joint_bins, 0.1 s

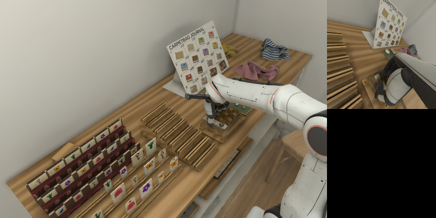R joints 25 -4 120 -44 44 43, 507 -270 866, -2 0 -100, 53 -85 -1, 8, tips 25 45 155, 25 88 157, 9 61 105, -14 57 94, -30 55 84. Torso joints 326. Base. Camera 92 474 1634, 52 -56 -65, -75 -66 -3

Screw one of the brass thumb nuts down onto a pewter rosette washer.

133 127 129 148 119 98 15 128 128 128 128 128 128 128 128 128 128 128 128 128 128 128 128 128 128 128
